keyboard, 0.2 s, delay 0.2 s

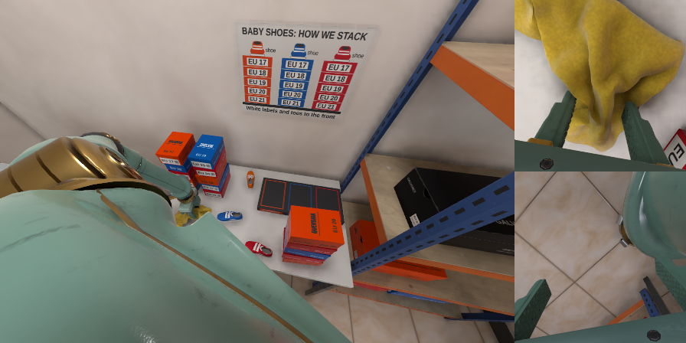R 233 944 -281, 0 100 0, -75 -1 66, 110. L -298 757 380, 1 100 0, 3 0 100, 48. Base. Head 41 50. Camera 1505, 0 77 64, 100 0 0

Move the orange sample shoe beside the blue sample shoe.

L> z22
